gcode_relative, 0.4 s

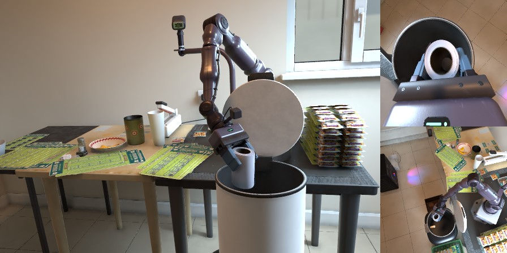R 349 285 149, -5 74 -67, 100 7 0, 52. Camera 848 859 460, -49 -83 -26, -85 53 -7

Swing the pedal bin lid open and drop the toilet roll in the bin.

G91 G1 X-0.1 Y-0.9 Z2.3 A0.0 B0.0 C0.0 S87.8
